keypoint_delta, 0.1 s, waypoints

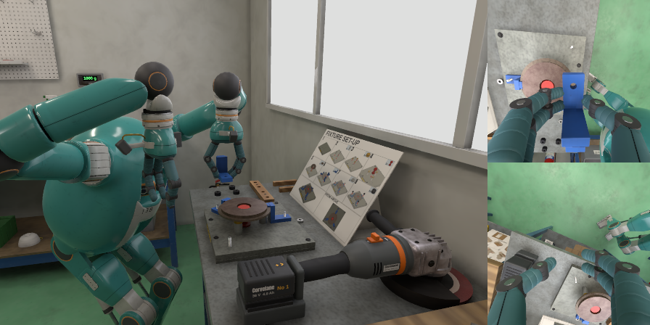R -170 235 601, 0 100 -1, -64 0 77, 37, tips 0 -28 145, 12 27 146, -12 27 146. L -53 249 817, -4 100 1, -97 -4 -24, 24, tips 0 28 145, 12 -14 146, -12 -13 147. Base. Camera 455, 0 26 97, 100 1 0

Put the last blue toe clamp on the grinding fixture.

R500500500498500505503500497t500501500i500500500m500499500 L502549468514500510488499488t500474490i500518492m500522489 B500500500
